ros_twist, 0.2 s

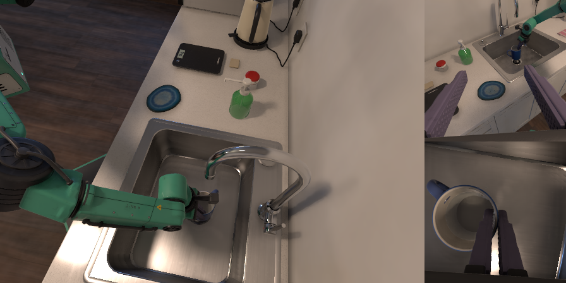R 369 -600 860, 25 -23 -94, -67 -75 0, 7. L 363 96 1321, 24 -89 -38, -97 -25 -2, 80. Camera 264 -718 1581, 34 39 -85, 82 -56 7

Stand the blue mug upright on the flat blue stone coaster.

right_twist: {linear: {x: 0.022, y: 0.050, z: 0.014}, angular: {x: 0.04, y: -0.01, z: 0.04}}
right_gripper: {position: 0.000}
left_twist: {linear: {x: 0.000, y: 0.000, z: 0.000}, angular: {x: 0.00, y: 0.00, z: 0.00}}
left_gripper: {position: 0.080}
